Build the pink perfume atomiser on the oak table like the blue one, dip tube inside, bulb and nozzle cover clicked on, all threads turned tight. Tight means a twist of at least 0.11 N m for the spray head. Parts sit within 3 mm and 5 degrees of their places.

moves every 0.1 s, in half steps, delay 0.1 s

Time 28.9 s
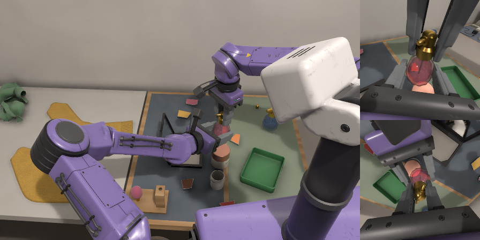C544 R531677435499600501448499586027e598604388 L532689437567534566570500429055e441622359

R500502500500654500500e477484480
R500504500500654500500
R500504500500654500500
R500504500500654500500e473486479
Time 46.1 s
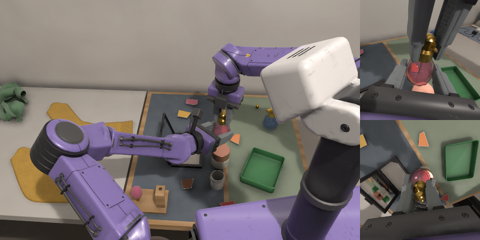C544 R531678435499600500585501448027e597603386 L532688437567533566570500429055e440622359

R502500501498614499500
R500500500498586499500
R500500500500560500500
R500500500500540500500
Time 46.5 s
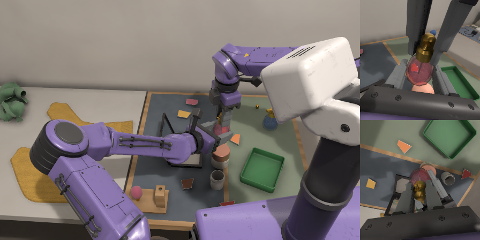C544 R531678435499600500538500407027e594601384 L532688437568533566570500428055e440622359

R500500500500528500500
R502500501500518500500e491496492
hold
hold
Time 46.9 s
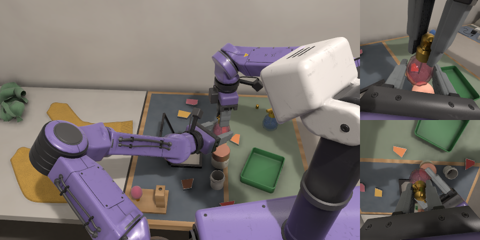C544 R531678435499600500515500401027e593601383 L532688437568534565569500428055e440623359

R500500500501504498500
hold
hold
L498500499500498500520
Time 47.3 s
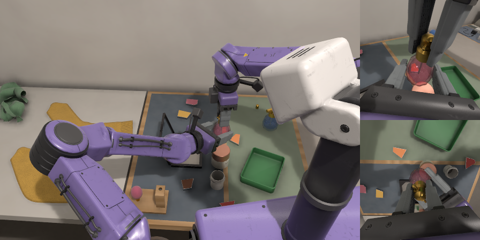C544 R531678435500600500513500401027e593600383 L532688437568533565569500428055e440623359

hold
hold
hold
L498498499
